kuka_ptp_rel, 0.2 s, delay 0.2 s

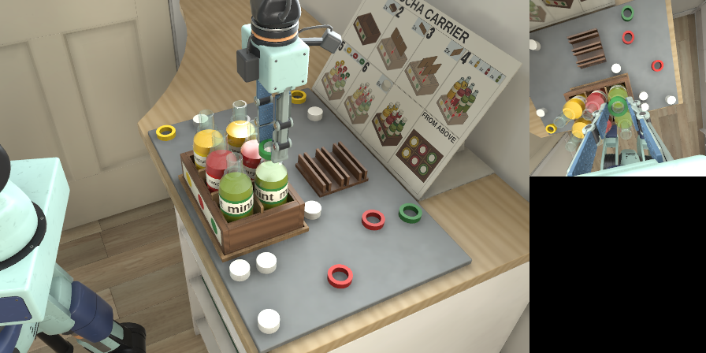R joints -36 15 -26 108 8 59 -12, 450 102 200, 0 0 -100, 32 -95 0, 39. Torso joints 400. Base. Camera 355 -557 738, 9 73 -68, 99 -12 0

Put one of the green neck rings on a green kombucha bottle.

PTP_REL {A1 0.14, A2 0.40, A3 0.13, A4 0.45, A5 0.24, A6 -0.81, A7 -0.19}
GRIP(29.5)
